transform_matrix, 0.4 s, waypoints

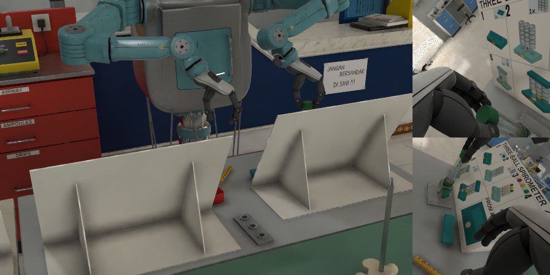R 453 -78 188, 0 0 -100, 67 74 0, 48, tips 15 15 124, 24 78 126, 7 78 125. L 479 184 197, 0 0 -100, -29 -96 0, 26, tips 15 -25 125, 24 -66 126, 7 -66 126. Base. Camera 1703 -603 684, -86 33 -38, 37 93 -3
right matrix: -0.745 0.667 0.000 0.453 0.667 0.745 0.004 -0.078 0.003 0.003 -1.000 0.188; gripper: 0.048; thumb: 0.015 0.015 0.124; index: 0.024 0.078 0.126; middle: 0.007 0.078 0.125
left matrix: 0.956 -0.295 0.004 0.479 -0.295 -0.956 -0.003 0.184 0.005 0.001 -1.000 0.197; gripper: 0.026; thumb: 0.015 -0.025 0.125; index: 0.024 -0.066 0.126; middle: 0.007 -0.066 0.126
base: 0.000 0.000 0.000

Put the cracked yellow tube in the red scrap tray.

right matrix: -0.745 0.667 0.000 0.452 0.667 0.745 0.004 -0.078 0.003 0.003 -1.000 0.188; index: 0.024 0.079 0.125
left matrix: 0.843 -0.538 0.002 0.479 -0.538 -0.843 -0.003 0.183 0.004 0.002 -1.000 0.196; gripper: 0.008; thumb: 0.019 -0.065 0.106; index: 0.021 -0.047 0.118; middle: 0.005 -0.050 0.118
